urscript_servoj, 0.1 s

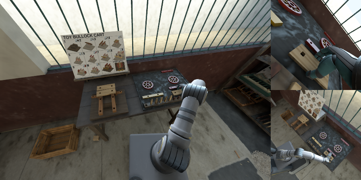R joints 28 56 -18 71 64 46 -91, 553 -282 785, 0 0 -100, 98 22 0, 47, tips 13 8 105, 18 68 105, 3 68 105. Torso joints 480. Base. Camera 17 156 1448, 65 -2 -76, -3 -100 0
servoj([0.4882, 0.9723, -0.3072, 1.2412, 1.1216, 0.8057, -1.5935])
rq_move(106)
set_thumb([0.013, 0.008, 0.105])
set_index([0.018, 0.068, 0.105])
set_middle([0.003, 0.068, 0.105])
set_torso([0.480])
set_base([0.000, 0.000, 0.0000])

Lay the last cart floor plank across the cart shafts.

servoj([0.4814, 0.9460, -0.3179, 1.2449, 1.1048, 0.8225, -1.5698])
rq_move(153)
set_thumb([0.013, 0.022, 0.103])
set_index([0.018, 0.059, 0.104])
set_middle([0.003, 0.062, 0.104])
